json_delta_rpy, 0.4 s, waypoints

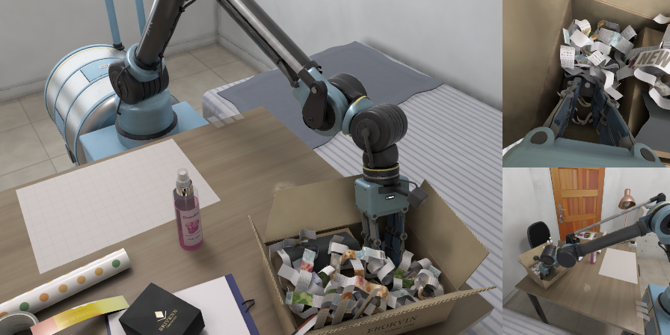R 1134 121 793, 41 -13 -90, -29 -96 1, 28. Camera 1433 -394 1468, -63 43 -64, 56 83 0

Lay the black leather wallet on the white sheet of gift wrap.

{"arm": {"position": {"x": 1.1, "y": -1.6, "z": 0.1}, "rotation": {"roll": 0.0, "pitch": 0.1, "yaw": 0.0}, "grip": 0.35}}
